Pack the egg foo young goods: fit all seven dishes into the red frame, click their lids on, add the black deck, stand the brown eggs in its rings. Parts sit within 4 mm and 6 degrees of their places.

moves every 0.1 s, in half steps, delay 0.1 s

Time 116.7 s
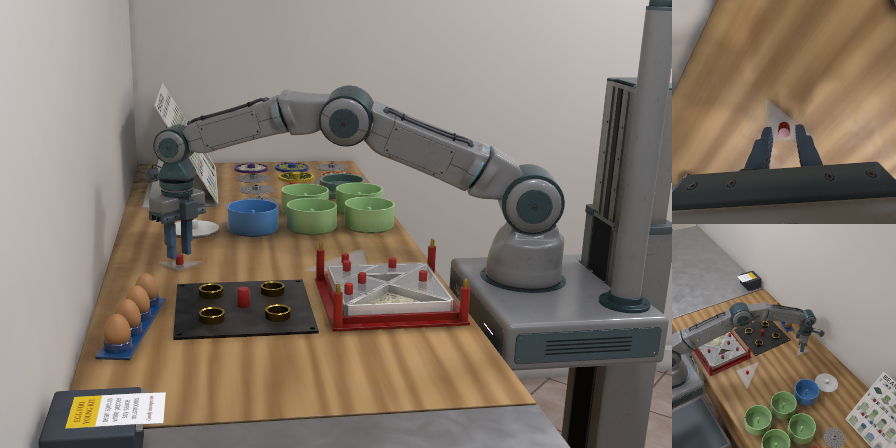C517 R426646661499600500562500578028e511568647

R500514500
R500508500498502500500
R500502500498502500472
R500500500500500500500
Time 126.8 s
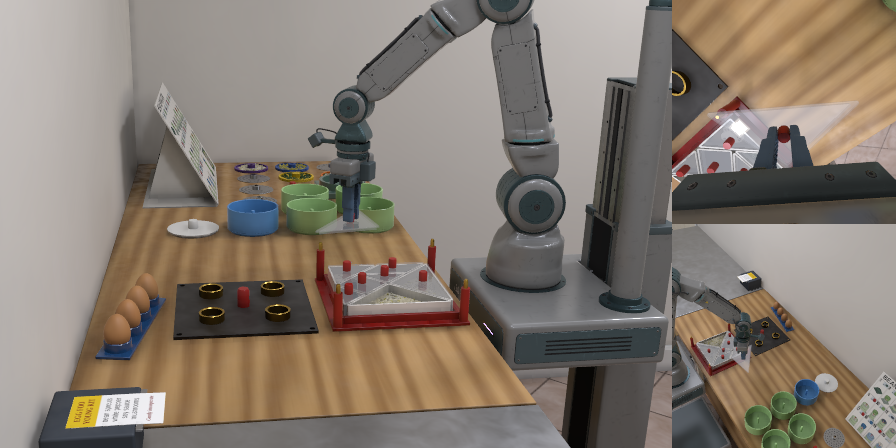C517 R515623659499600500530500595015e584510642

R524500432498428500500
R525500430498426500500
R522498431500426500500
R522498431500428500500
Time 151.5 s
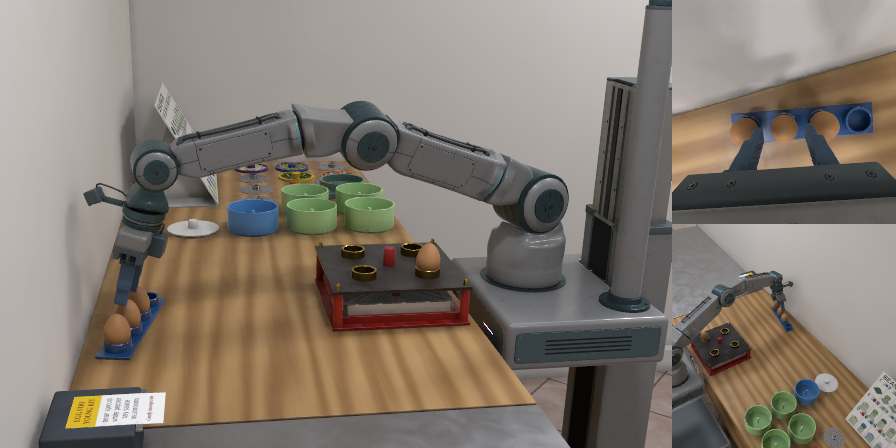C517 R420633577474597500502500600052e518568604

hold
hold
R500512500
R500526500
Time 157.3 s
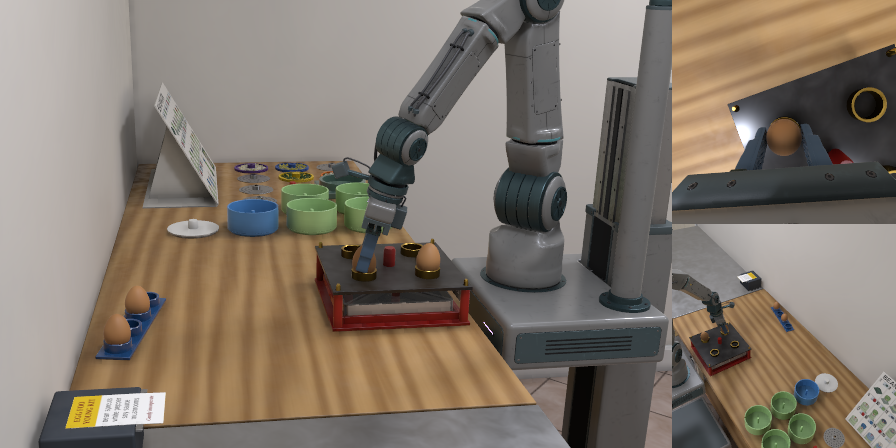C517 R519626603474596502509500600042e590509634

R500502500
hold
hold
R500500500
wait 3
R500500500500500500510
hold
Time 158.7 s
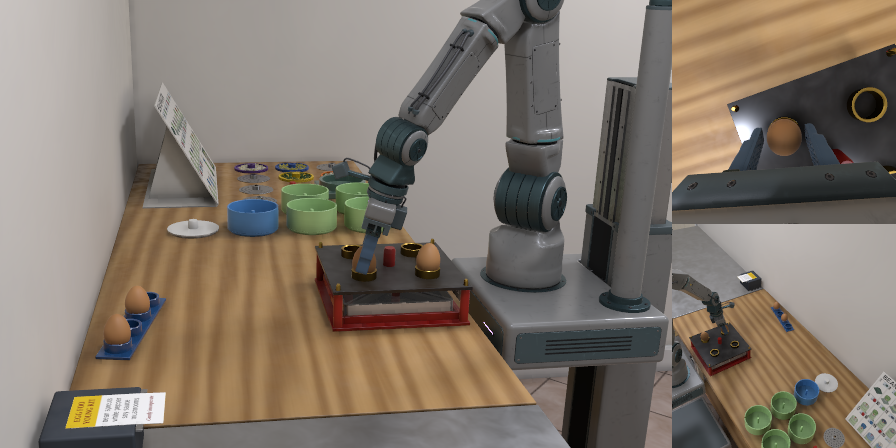C517 R519626603474596502509500600052e590509635

R500448500
R496440499
R487456495
R468478486
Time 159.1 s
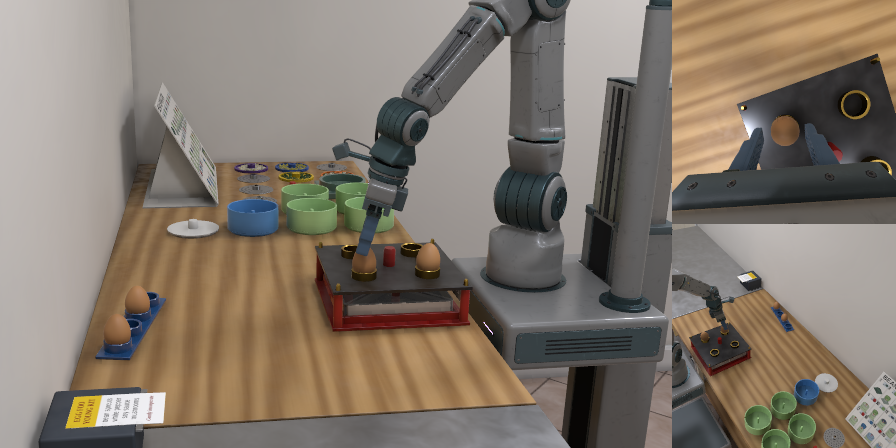C517 R518615603473596502509501600052e595509640

R440494476501500502500
R414500465501500504500
R395500457499498504500
R386498452499498504500
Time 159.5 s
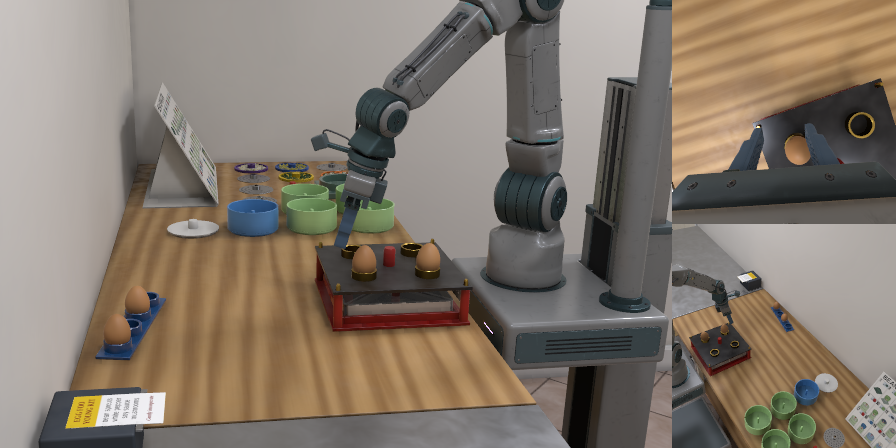C517 R504614596472596502508500600052e584511628

R382500452501498506500
R382502452501496506500
R384504452
R382508452499498506500
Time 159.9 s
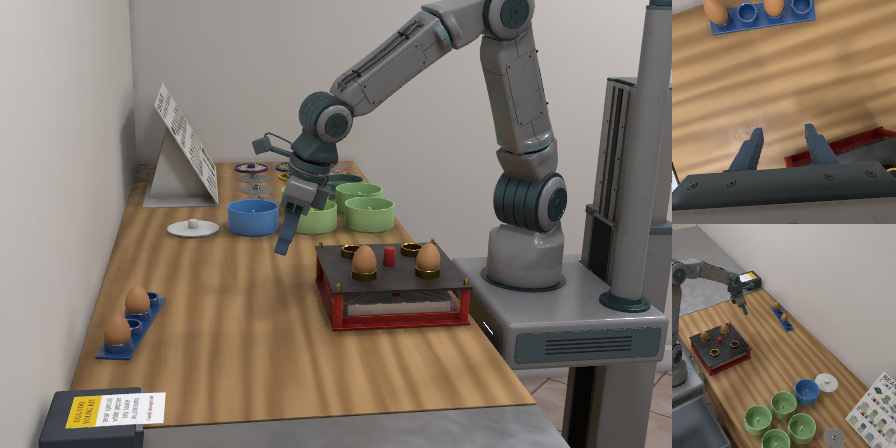C517 R478614586469595502506500600052e566519613

R382522452499498506500
R384534452499496506500
R382542452501496506500
R382546452501498506500
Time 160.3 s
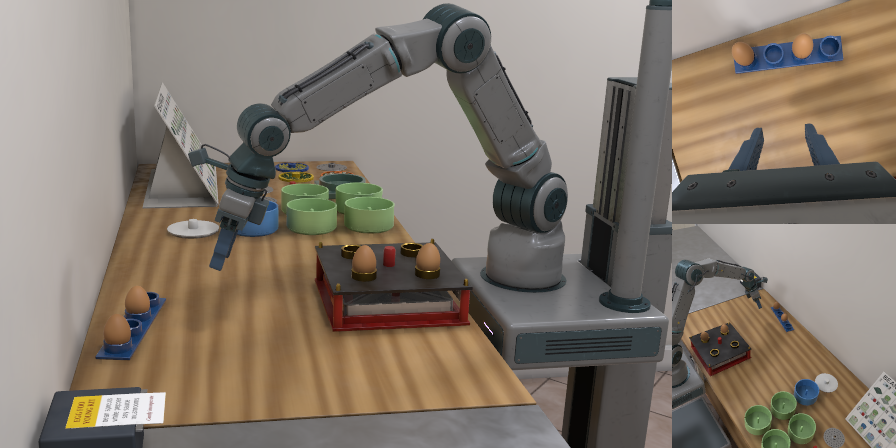C517 R453619576466594501504500600052e547534602

R382550450499498506500
R388548453499498506500
R401540460499498506500
R421530467499498504500
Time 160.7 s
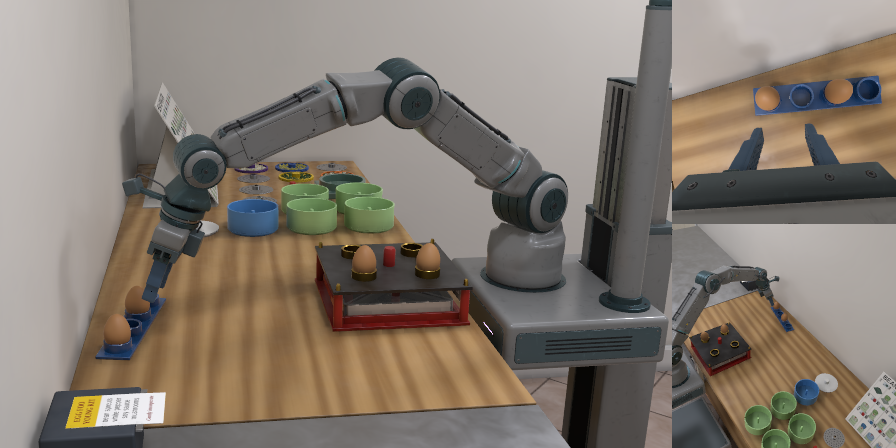C517 R428629565464593501503500600052e528559597

R451518480499498504500
R476508490
hold
hold
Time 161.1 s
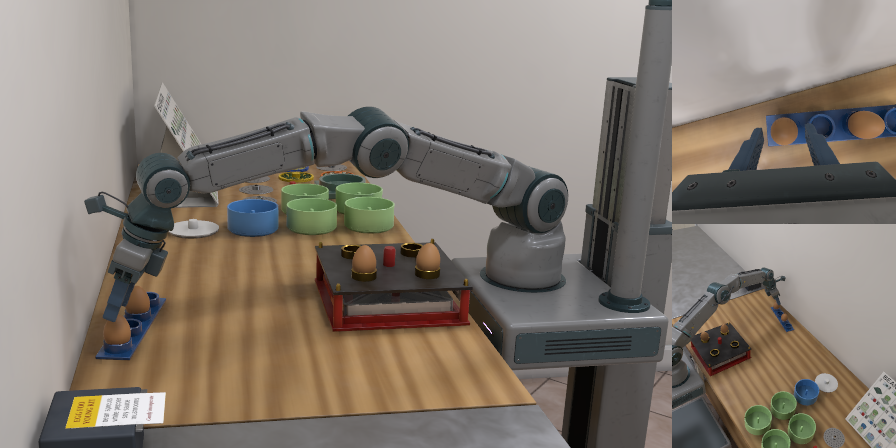C517 R419633562462593500502500600052e522570596

hold
hold
R500512500
R500526500
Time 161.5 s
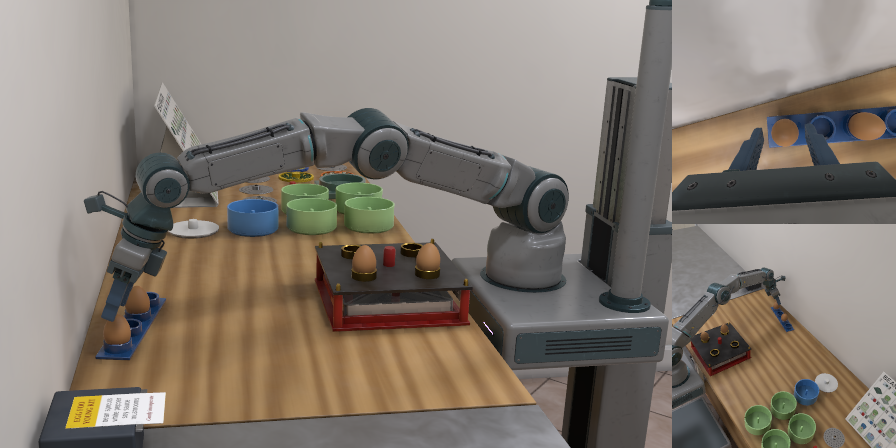C517 R419633562462592500502501600052e522570596

R500540500
R500544500
R500536500
R500524500
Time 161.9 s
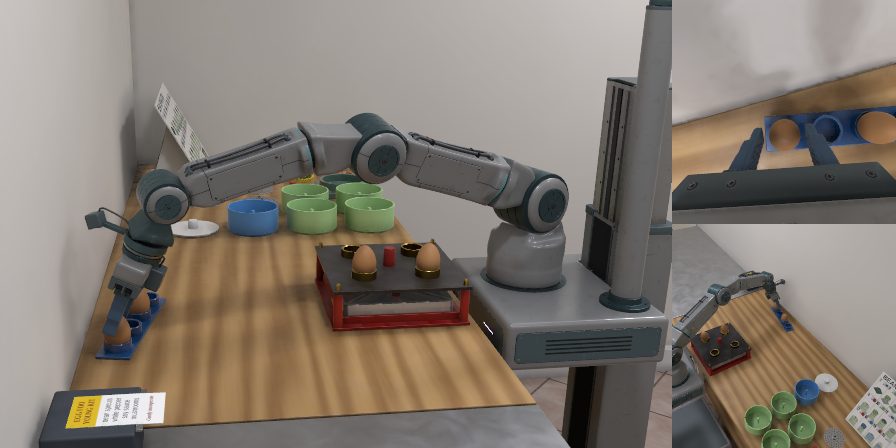C517 R419641562462592500502501600052e521573595

hold
R500504500500500500497
hold
R500500500500500500497
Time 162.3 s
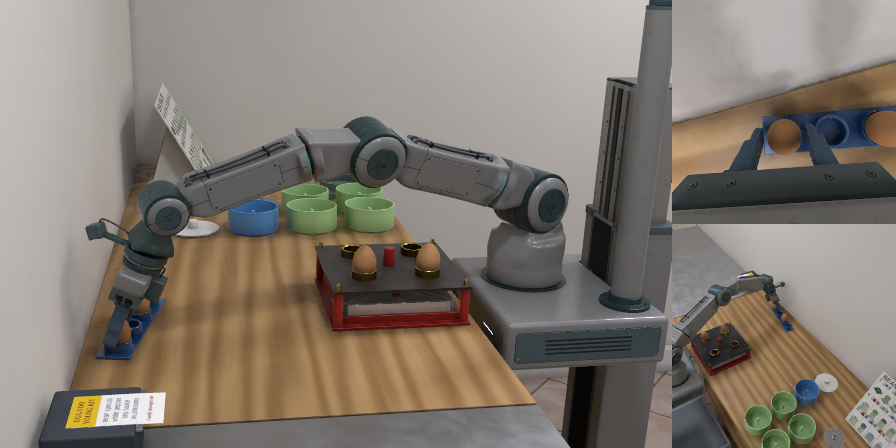C517 R419644561462592500502501600049e521573595

hold
R500500500500500500497
hold
R500500500500500500497
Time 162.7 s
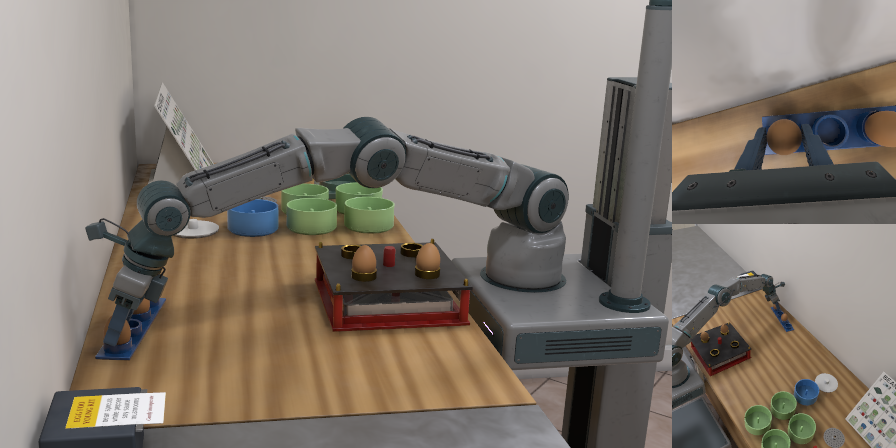C517 R419644561462592500502501600042e521574595

hold
R500498500
R500494500
R502484500
R503462503
R509440506500502500500
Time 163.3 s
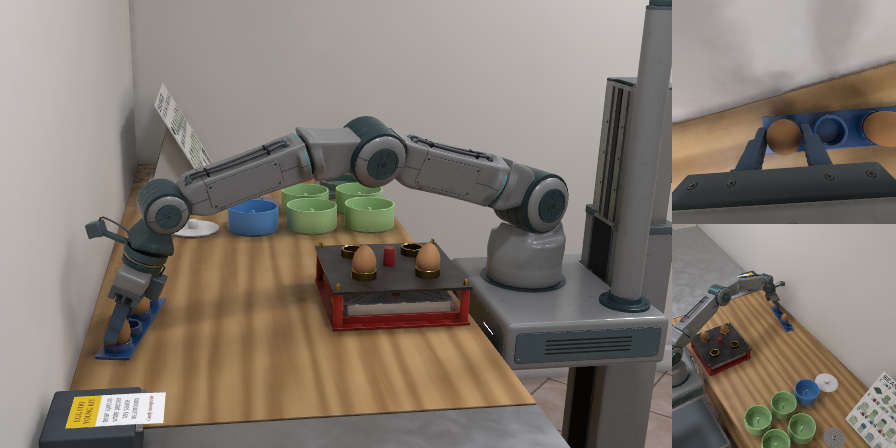C517 R419641561462592500502501600042e522571596

R524426520500508500500
R545424535500516500500
R570430553500524500500
R587442566500530500500e586390502
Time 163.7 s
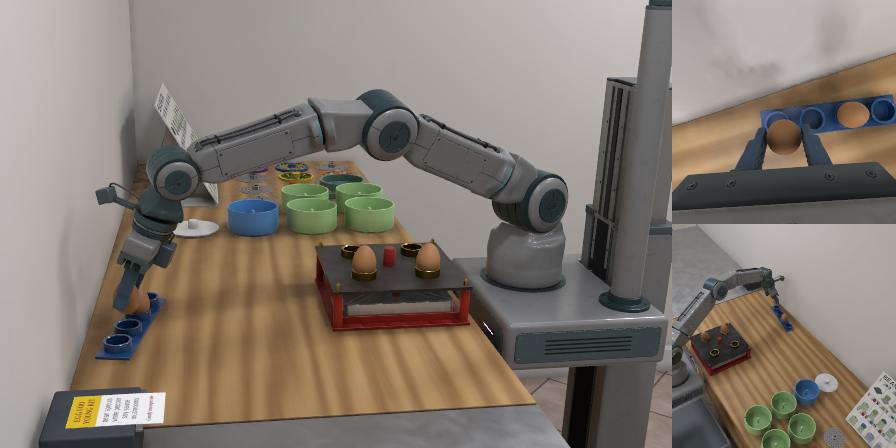C517 R426626567462592503511501599042e532553597

R596464572500532498500e588404502
R599484575500534498500
R599496575500534498500
R599500575502534500500
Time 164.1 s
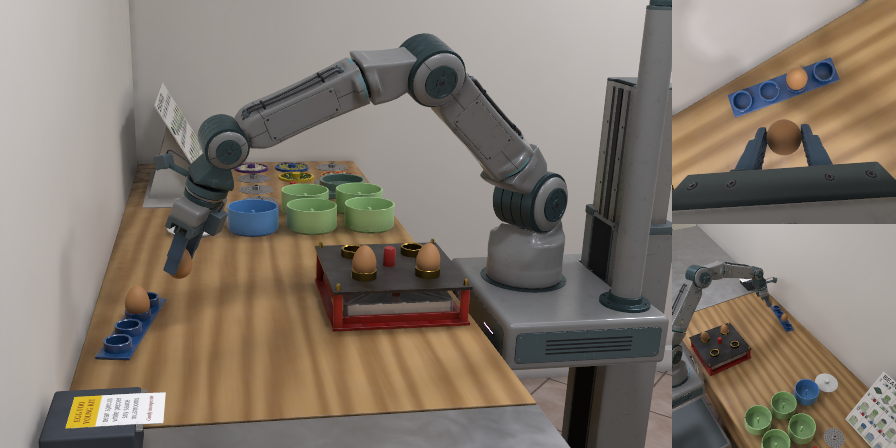C517 R447620583464593512534501594042e550534599

R599500575502534500500
R599500575500534498500
R598500574500534498500
R598500572500534498500
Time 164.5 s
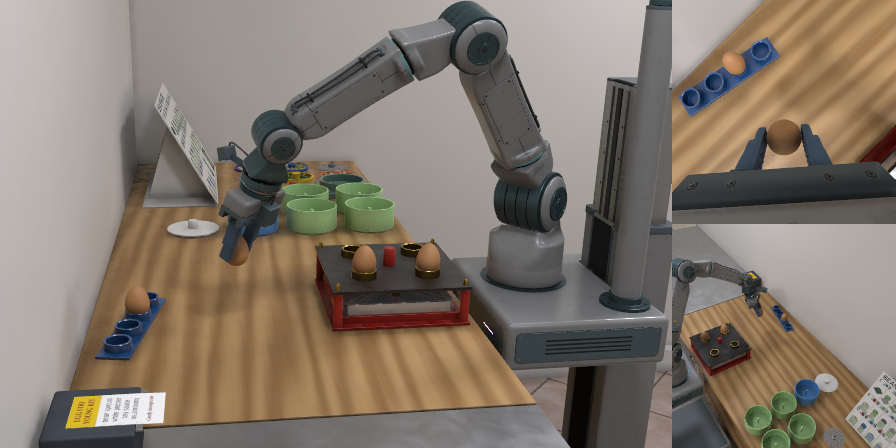C517 R469620599468593520556502583042e565523603

R600500573502534499500
R600500573502534499500
R600500573500534498500
R598500572500534500500
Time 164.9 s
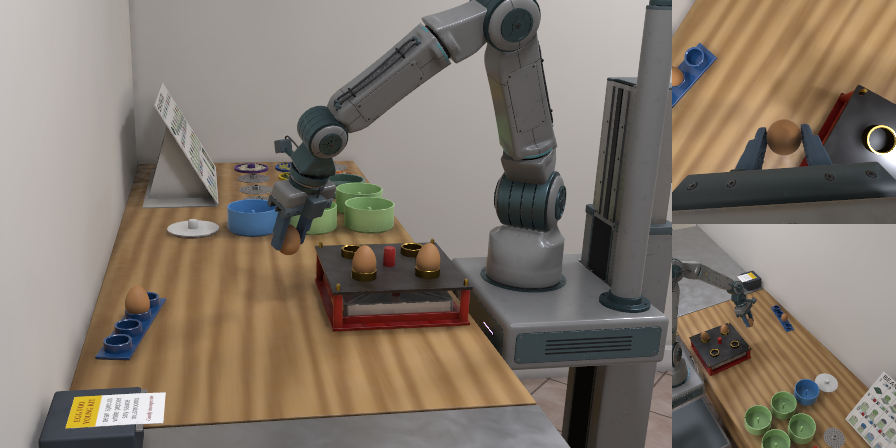C517 R490620615475593528575501566042e579515612

R595500570502534500500
R588500564502530499500
R566500551500524498500
R545500535500516500500
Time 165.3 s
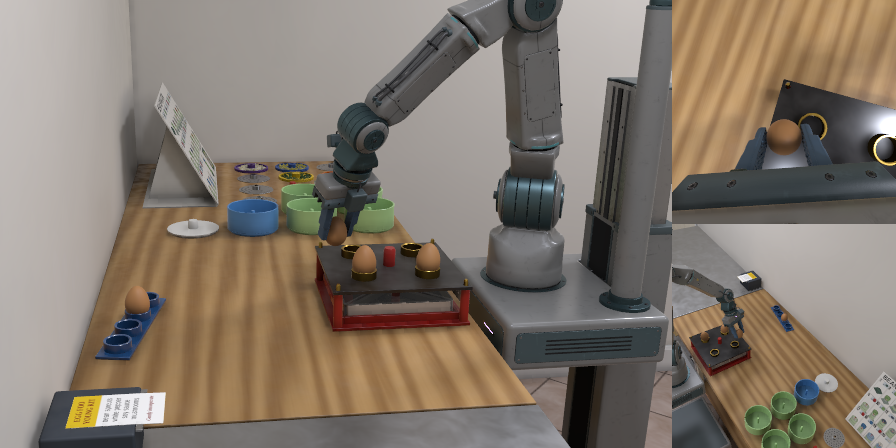C517 R510620629482593532588501547042e588510628

R523506518502508500500
R507512506
R500510500502502499500
hold
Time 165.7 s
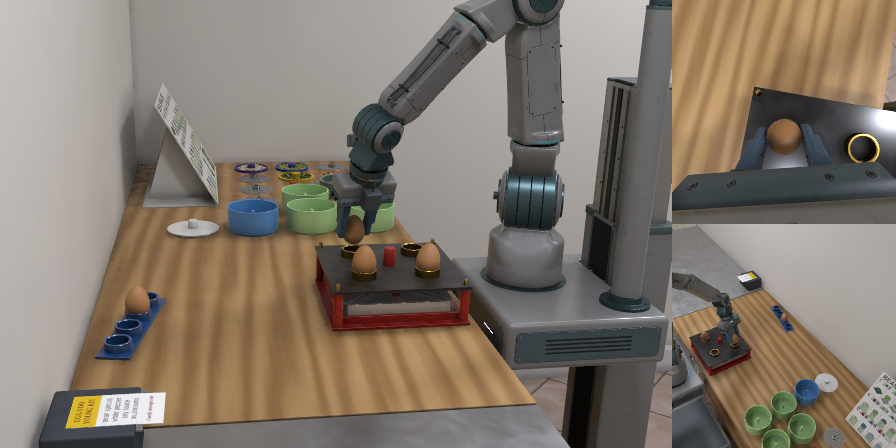C517 R514622632483593534591501542042e588510629

hold
hold
R500500500
R500504500
R500506500
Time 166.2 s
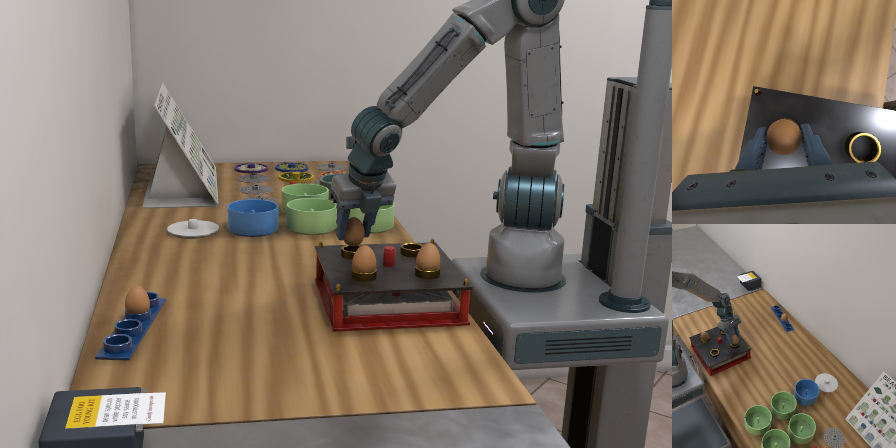C517 R514622632484593534591501542042e588510628

R500508500
R500508500
R500508500
R500508500
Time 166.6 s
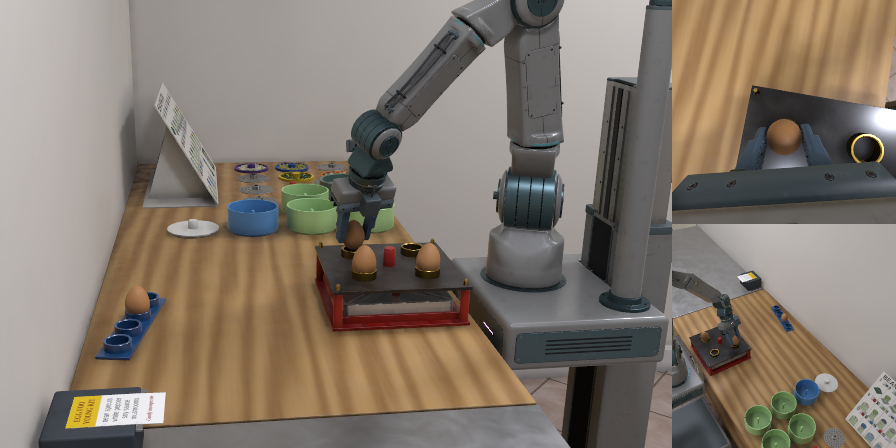C517 R514624632484593534591500542042e587510626

R502510500
R500510500
R500508500
R500506500
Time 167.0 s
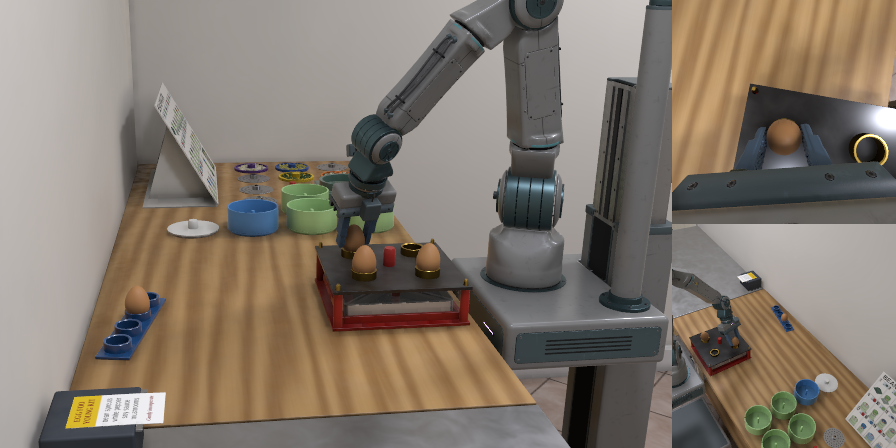C517 R514626632484593534591500542042e586511623

hold
hold
R500502500498500500510
hold
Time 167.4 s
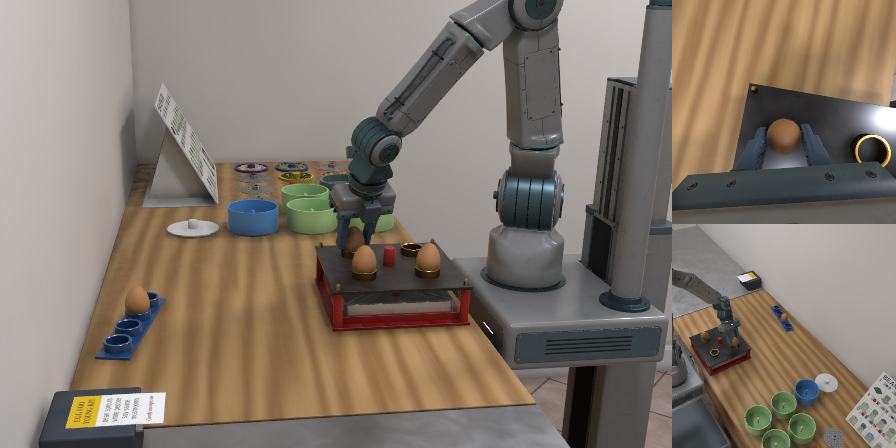C517 R514627632484593534591500542045e586511623

hold
hold
R500496500
R498490500
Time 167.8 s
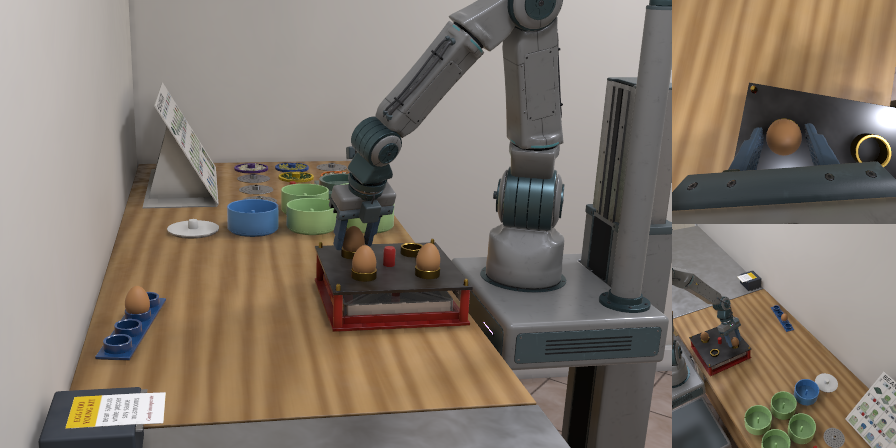C517 R514627632484593534591500542052e586511623

R498478500
R500454500
R500438500
R492446498498502500500
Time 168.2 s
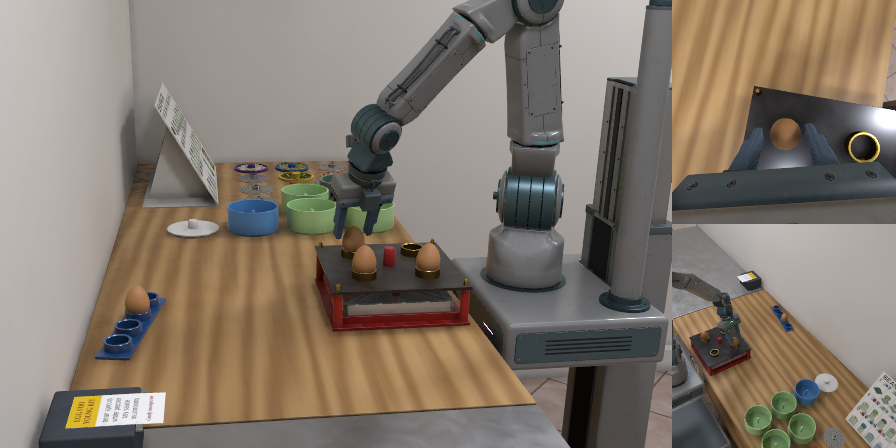C517 R514617632484593533591501542052e590509635

R480464491497504497500
R454482477491510496500
R428494466485516494500
R405502459479522493500
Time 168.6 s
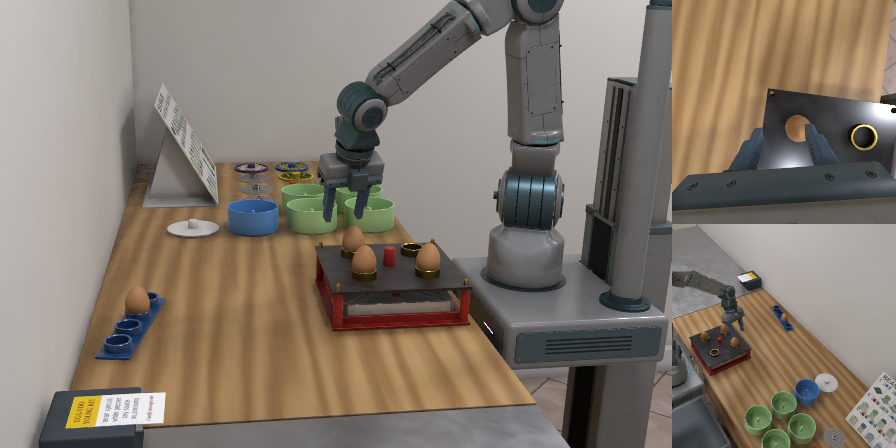C517 R505612628489595528594501535052e586511624

R394504454475524492500
R390502453473524494500
R390500451472524496500
R390500451474524498500
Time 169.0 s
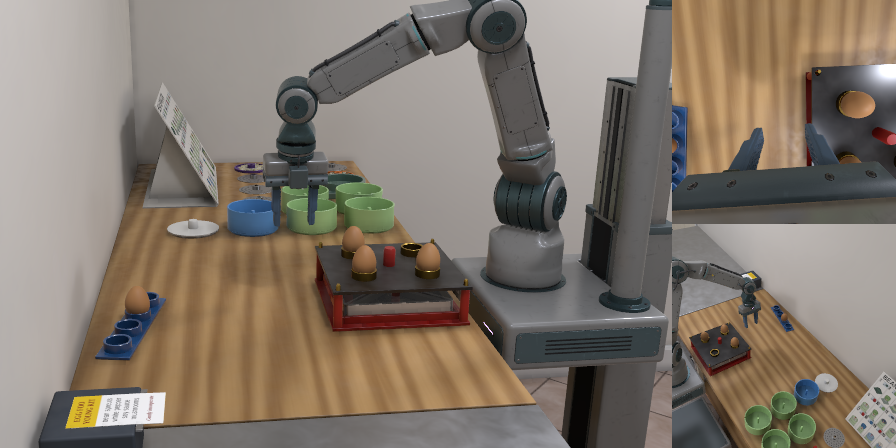C517 R481613618498599510599500517052e564521608

R388500451474524498500
R386500451471524499500
R386502451471524499500e405568500
R386512451473524502500
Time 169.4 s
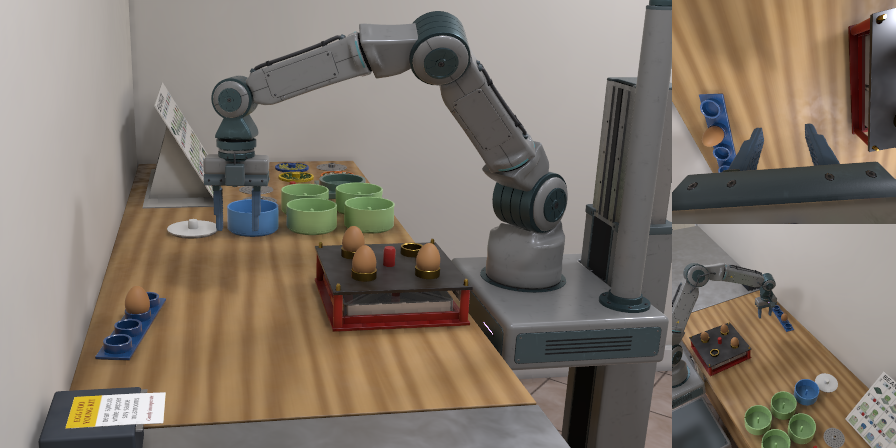C517 R457613607500600491600500499052e543535606

R387528449472526504500
R386546451472526504500
R388560453474524504500
R401568458478522507500
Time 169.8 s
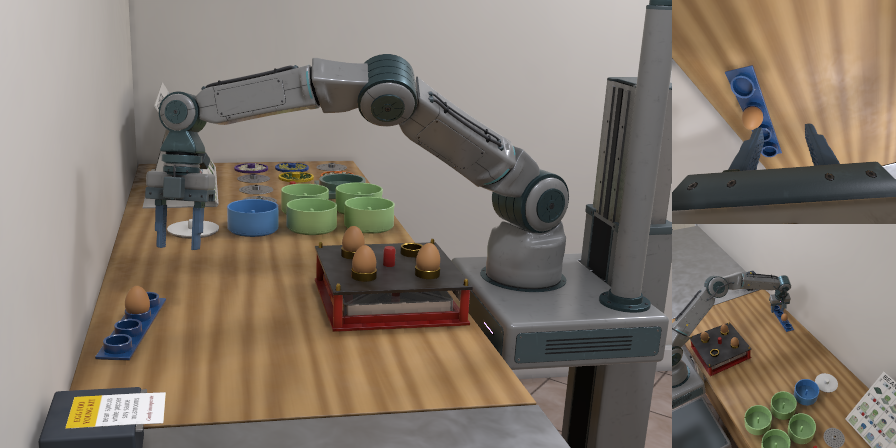C517 R432622596495596472598500481052e523556610

R423562468482518506500
R453542481488512505500
R476524490493506503500
R491508496
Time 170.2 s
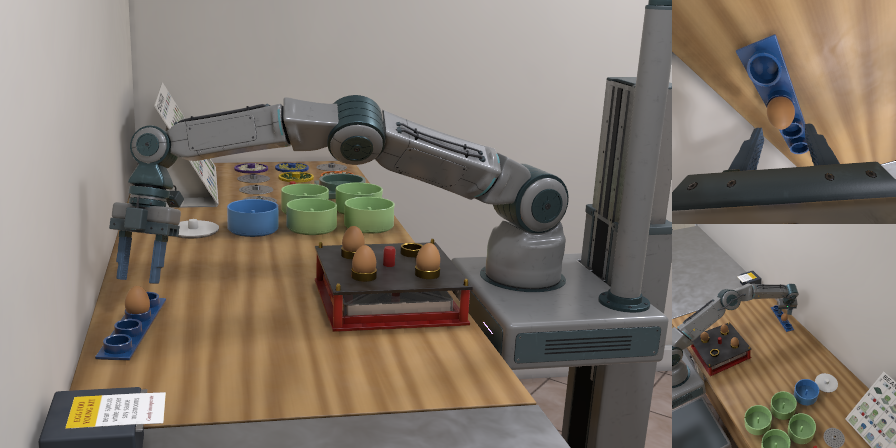C517 R421633592490593464596500473052e514569614

R498502500
hold
hold
R500512500
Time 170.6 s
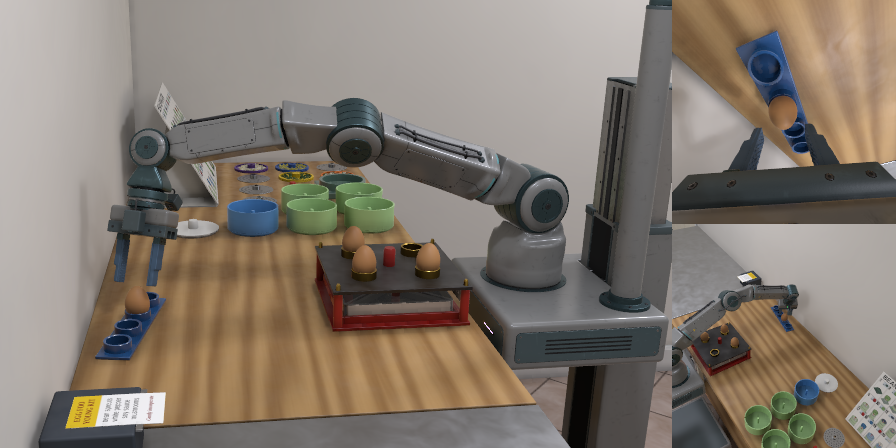C517 R421633592489593464596500472052e514569615

R500526500500502502500
R500540500
R500542500
R500536500
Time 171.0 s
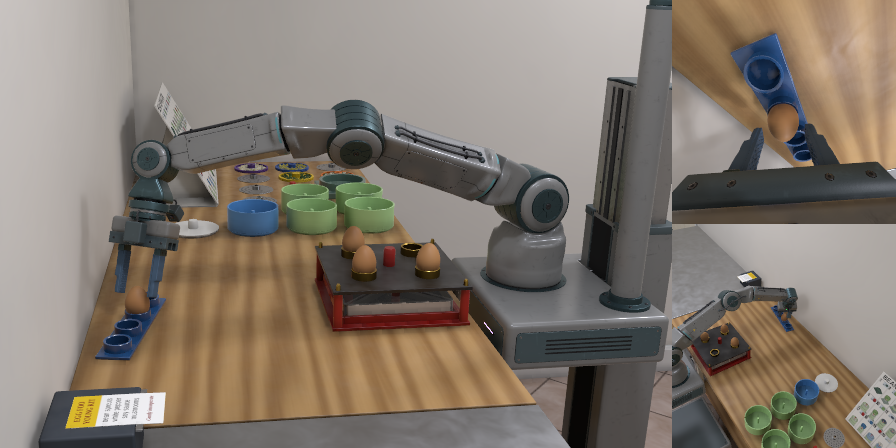C517 R420640591488592464596501472052e514571613

R500522500
R500512500
R500506500502500500497
R500500500
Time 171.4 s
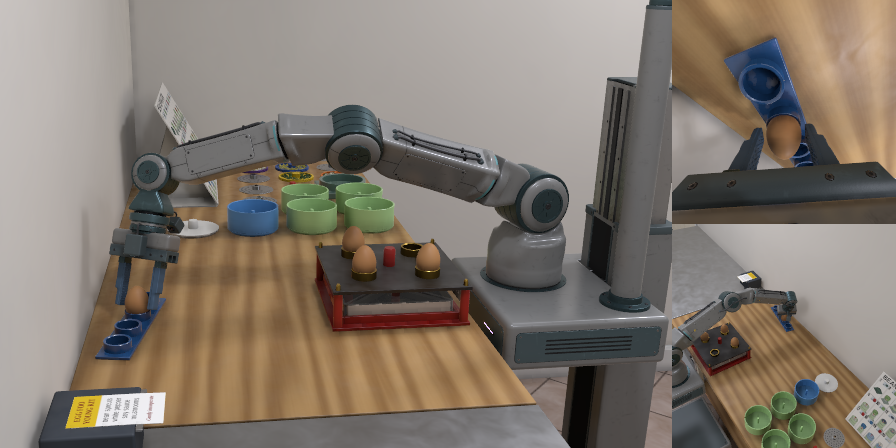C517 R420644591488593464596501472049e514572613

R500498500500500500497
hold
R500500502500500500497
hold
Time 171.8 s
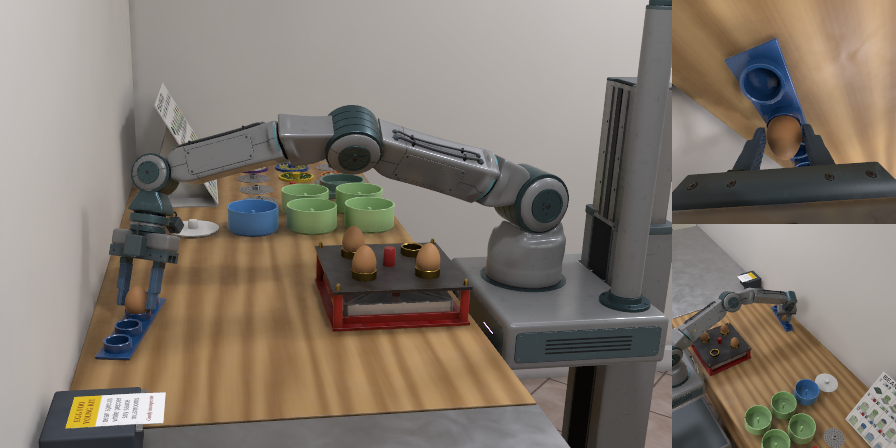C517 R420644591488593464596501472043e514572613

R500500500500500500497
hold
R500500500500500500497
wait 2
R500494500
R500486500
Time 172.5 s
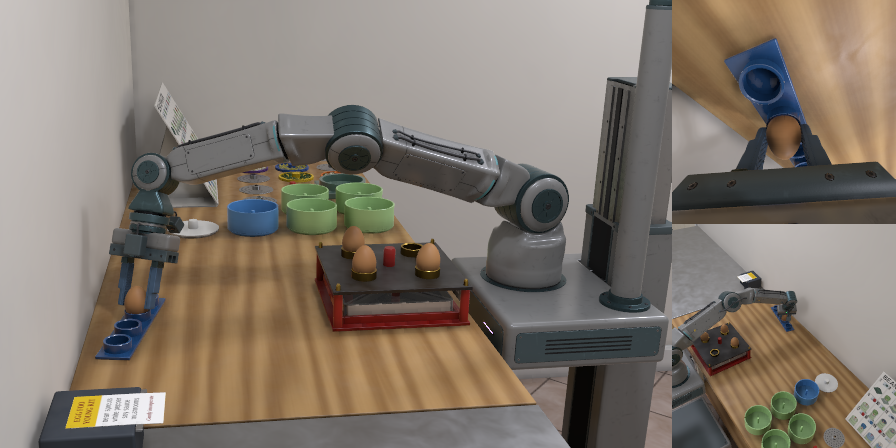C517 R420644591488593464596501472041e514572613

R502464500
R508442502500498500500
R529420509500490500500e523448497
R551410518500482500500e538426497
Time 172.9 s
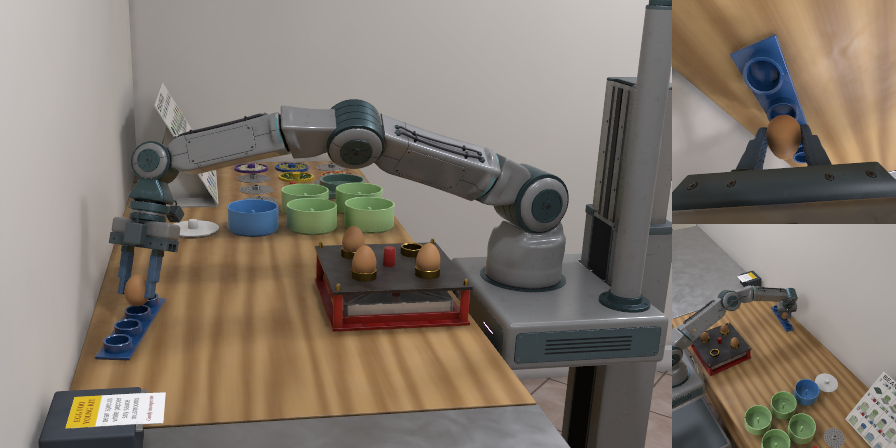C517 R422634592489593464596501473041e517565613

R580406527500472500500e555402501
R603410535500464498500e569394504
R616424540500460498500
R620442541500458498500
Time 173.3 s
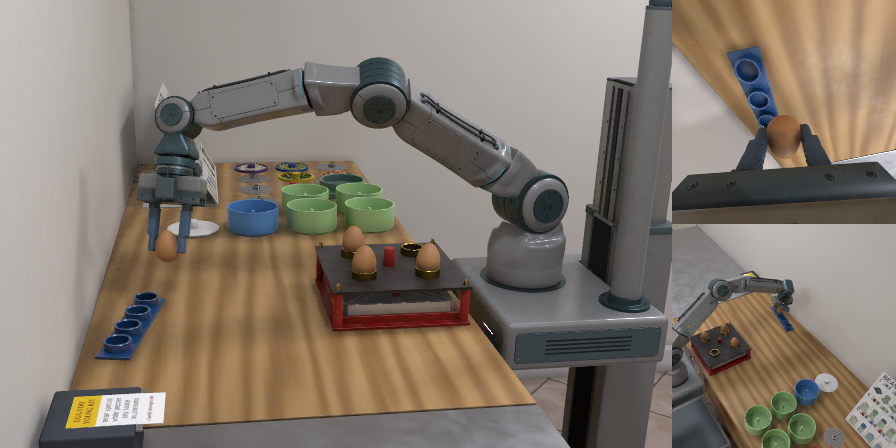C517 R440615598497593463600502495041e531543614

R620466541500458498500
R620484541500458498500
R619496543500458498500
R621498543500458498500
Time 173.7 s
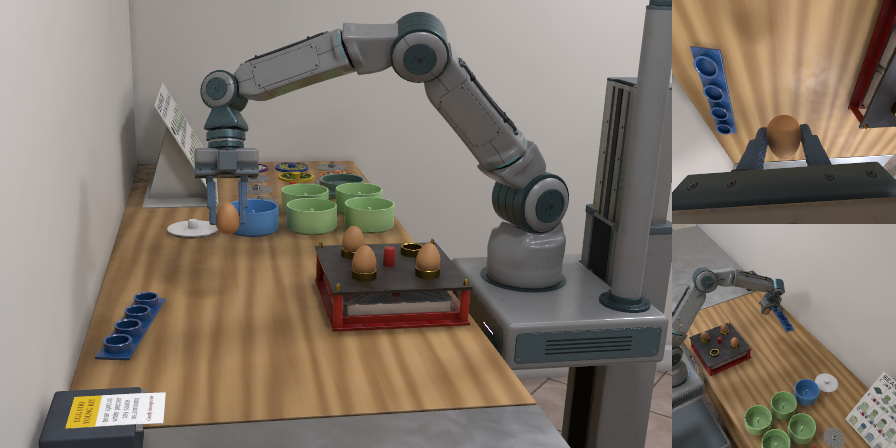C517 R466609607508593463597502525041e547527619

R621500543500458498500
R619500543502458499500
R619500543502456499500
R619500545500456498500
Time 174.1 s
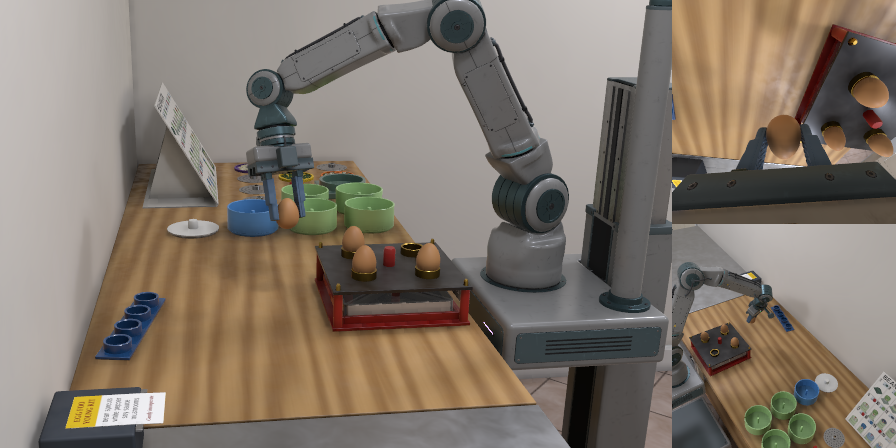C517 R492609616518593468584502554041e563517626

R619500545500458498500
R617500544500458498500
R617500544500458498500
R617502544502458499500
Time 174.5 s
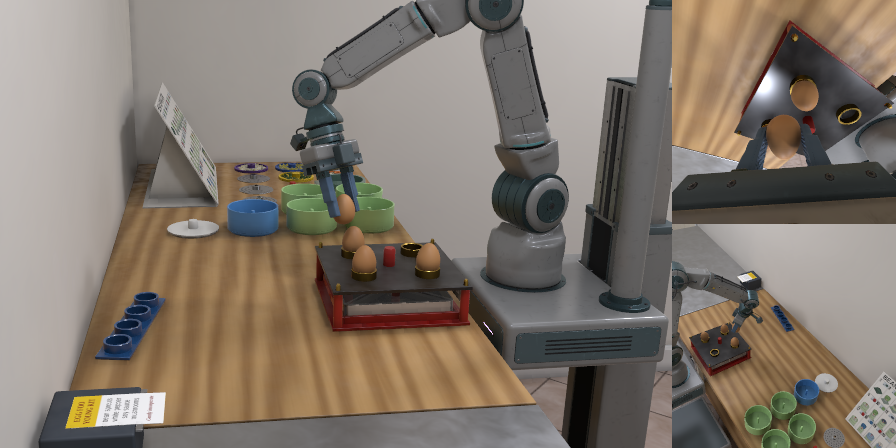C517 R517609626527593476564502577041e580511635

R611510543502460499500
R602522538500464498500
R575544530500472498500
R547560519500482498500
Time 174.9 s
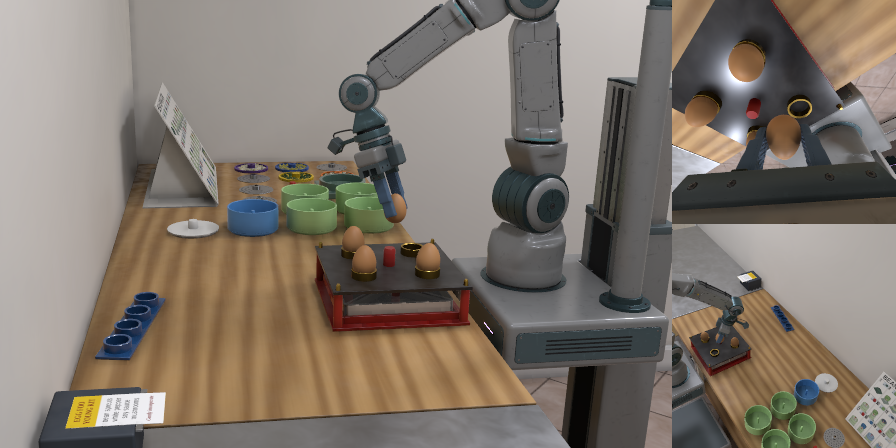C517 R540613634533593484540501592041e593509643

R522552509
R507532504502498500500
hold
R500502500
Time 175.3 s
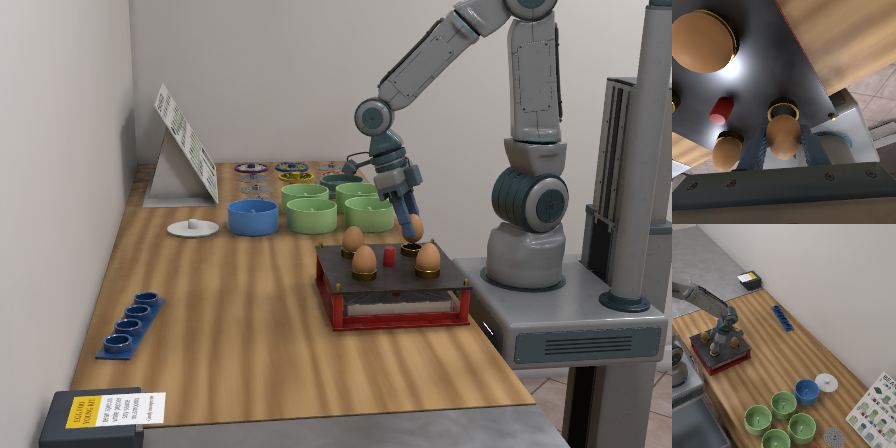C517 R544622636534593487535500594041e590509641

hold
R500500500
hold
R500502500
R502504499
R502506499
